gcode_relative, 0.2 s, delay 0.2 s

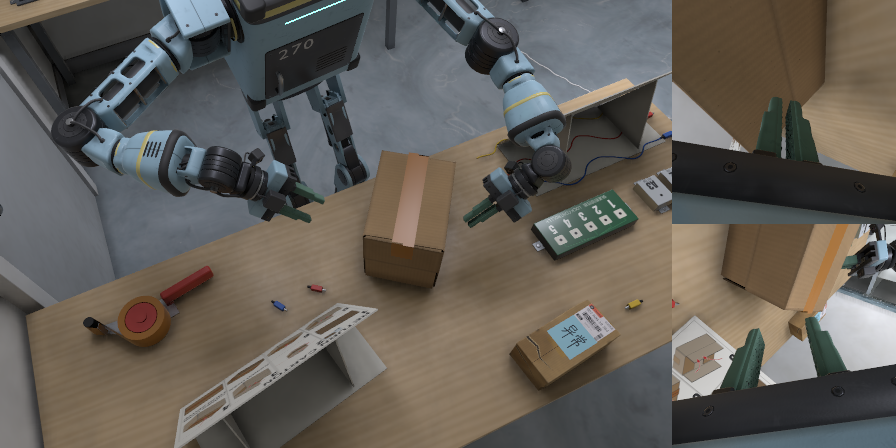R 486 -217 1024, 41 66 -62, -7 71 70, 42. L 628 107 903, -13 -78 -61, 78 30 -55, 6. Base. Camera 1064 -429 1958, -47 22 -85, 49 87 -5

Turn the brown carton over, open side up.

T1 G91 G1 X-13.5 Y31.5 Z-33.0 A4.9 B3.5 C-6.2 S39.0
T2 G91 G1 X0.0 Y0.0 Z0.0 A0.0 B0.0 C0.0 S8.0
